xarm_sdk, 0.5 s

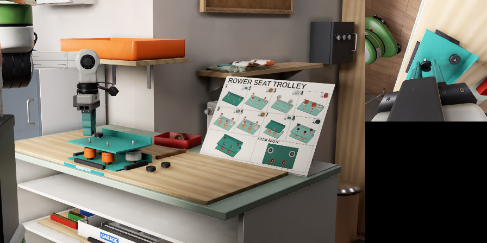R 676 -174 111, 0 0 -100, 98 -22 0, 27. Base. Camera -1092 -309 449, 98 -9 -17, -9 -100 0
arm.set_servo_cartesian([675.8, -174.4, 111.4, -179.9, -0.1, 77.6])
arm.set_gripper_position(242)
base.move(0.0, 0.0, 0.0)

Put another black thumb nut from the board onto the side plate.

arm.set_servo_cartesian([674.2, -174.7, 107.2, -179.9, -0.2, 79.0])
arm.set_gripper_position(135)
